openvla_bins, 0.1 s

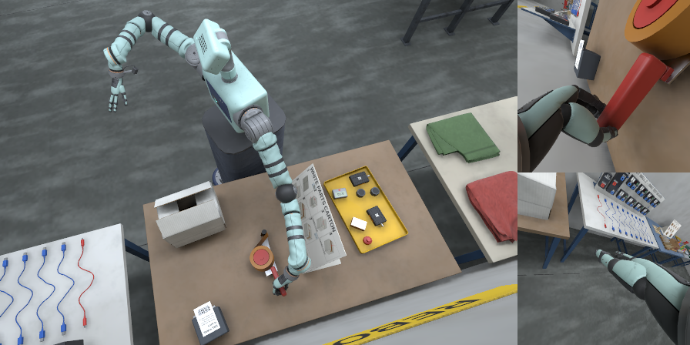R -616 -347 1400, 11 29 95, -51 84 -19, 41, tips 58 74 73, 29 123 78, 5 132 82. L 102 510 1310, 19 74 65, 92 -37 15, 16, tips 12 -25 104, 18 -53 105, 4 -54 105. Base. Camera 1480, -2 -43 -90

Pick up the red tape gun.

128 128 128 128 128 128 131 128 128 128 128 128 128 128 128 128 128 121 112 134 126 129 4 128 128 128 128 128 128 128 128 128 128 128 128
